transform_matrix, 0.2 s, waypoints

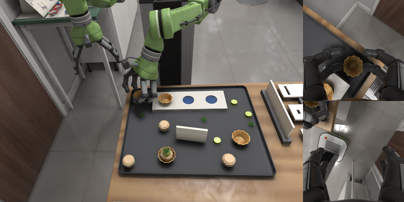R 400 -217 987, 0 0 -100, 42 -91 0, 126, tips 18 -74 147, 18 74 147, -18 74 147, -18 -74 147. L 492 -77 909, 31 -39 -87, -78 -62 0, 39, tips 18 27 130, 18 -27 131, -18 -29 131, -18 29 131. Base. Camera 961 86 1413, -66 -15 -73, -12 99 -10
right matrix: 0.906 0.424 0.002 0.400 0.424 -0.906 0.003 -0.217 0.004 -0.002 -1.000 0.987; gripper: 0.126; thumb: 0.018 -0.074 0.147; index: 0.018 0.074 0.147; middle: -0.018 0.074 0.147; ring: -0.018 -0.074 0.147
left matrix: 0.538 -0.783 0.312 0.492 -0.678 -0.622 -0.391 -0.077 0.500 -0.001 -0.866 0.909; gripper: 0.039; thumb: 0.018 0.027 0.130; index: 0.018 -0.027 0.131; middle: -0.018 -0.029 0.131; ring: -0.018 0.029 0.131
base: 0.000 0.000 0.000

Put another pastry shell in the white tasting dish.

right matrix: 0.906 0.424 0.003 0.400 0.424 -0.906 0.002 -0.217 0.004 -0.001 -1.000 0.986
left matrix: 0.577 -0.746 0.332 0.494 -0.647 -0.665 -0.372 -0.061 0.499 0.000 -0.867 0.930; gripper: 0.038; middle: -0.018 -0.025 0.130; ring: -0.018 0.025 0.130
